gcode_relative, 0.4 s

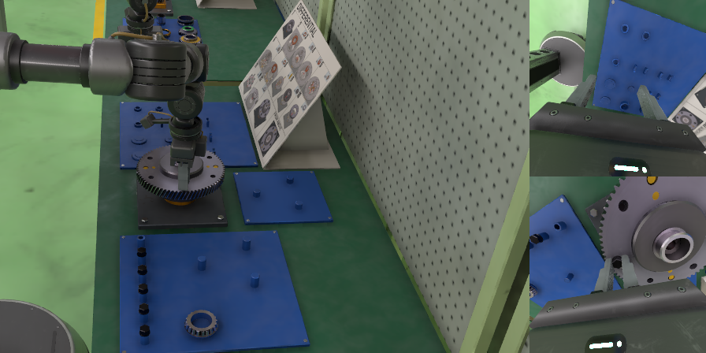R 515 -121 101, 0 0 -100, 21 98 0, 16. L 431 300 160, 0 0 -100, 100 4 0, 75. Base. Camera 396 -1419 987, 19 81 -55, 98 -17 9

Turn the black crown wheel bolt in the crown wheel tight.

T1 G91 G1 X-0.6 Y0.3 Z-0.3 A0.0 B0.0 C-47.4 S9.8
